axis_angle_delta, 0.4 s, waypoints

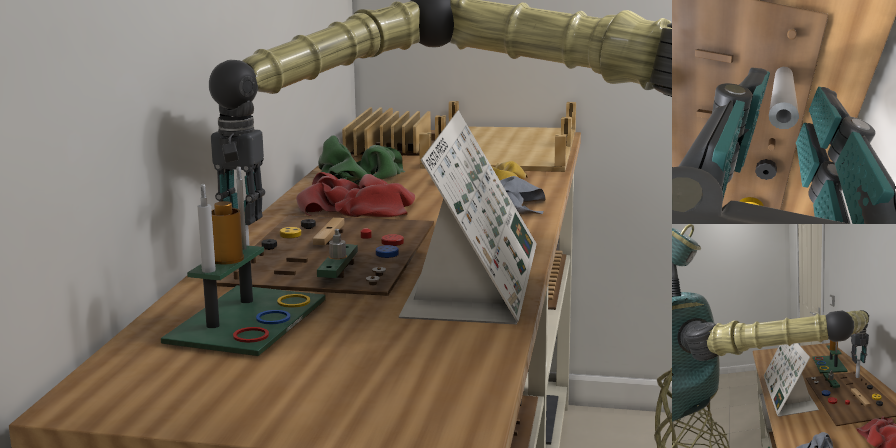R 854 -404 121, 0 0 -100, 82 -57 0, 34. Base. Camera 1097 1525 643, -20 -94 -27, -97 22 -4

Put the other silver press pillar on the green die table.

position: 0.0 0.0 -1.2; rotation: -0.49 -0.11 -0.87 0.6
base: 0.0 0.0 0.0
